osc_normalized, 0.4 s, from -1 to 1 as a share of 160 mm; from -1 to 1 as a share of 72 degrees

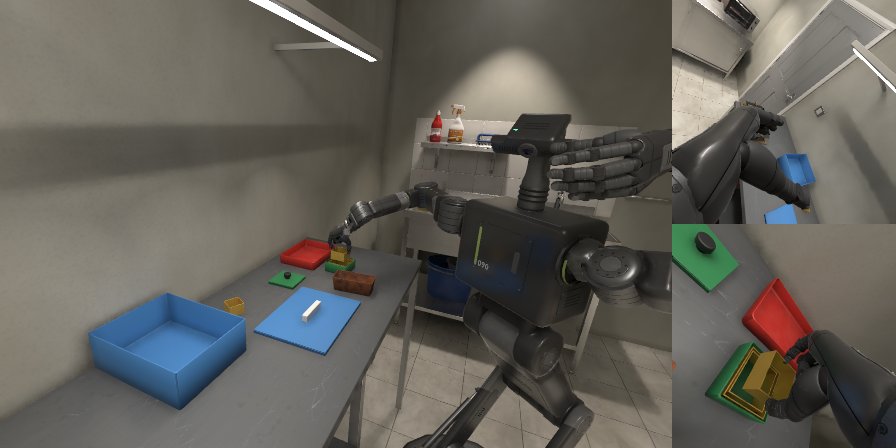R 204 -636 92, -26 -21 -94, 62 -79 0, 38, tips 15 10 124, 15 81 125, 6 45 63, -10 42 56, -22 41 51. L 284 221 579, 55 -82 -17, -81 -57 14, 96, tips 15 12 123, 21 -106 124, 4 -106 125, -13 -107 122, -28 -104 102. Base. Camera 785 535 618, -41 -86 -30, -91 42 4

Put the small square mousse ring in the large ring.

[-0.013, 0.000, -0.003, 0.000, 0.000, 0.000, 0.53, 0.000, 0.000, 0.000, 0.000, 0.000, 0.000, 0.000, 0.000, 0.000, 0.000, 0.000, 0.000, 0.000, 0.000, 0.000, 0.000, 0.000, 0.000, 0.000, 0.000, 0.000, -1.00, 0.000, 0.000, 0.000, 0.000, 0.000, 0.000, 0.000, 0.000, 0.000, 0.000, 0.000, 0.000, 0.000, 0.000, 0.000, 0.000, 0.000, 0.000]
